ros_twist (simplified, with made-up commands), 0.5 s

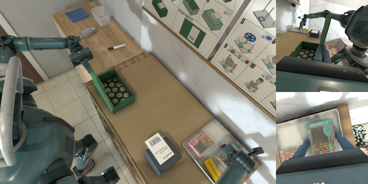R 653 -474 30, 44 -3 -90, -7 -100 0, 91. L 364 240 178, -9 -99 -8, -100 9 -4, 2. Base. Camera 215 -308 815, 35 40 -85, 78 -63 2

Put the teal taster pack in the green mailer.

right_twist: {linear: {x: 0.000, y: 0.000, z: -0.001}, angular: {x: 0.00, y: 0.00, z: 0.00}}
right_gripper: {position: 0.070}
left_twist: {linear: {x: 0.000, y: 0.000, z: 0.000}, angular: {x: 0.00, y: 0.00, z: 0.00}}
left_gripper: {position: 0.000}
cmd_vel: {linear: {x: 0.000, y: 0.000}, angular: {z: 0.000}}
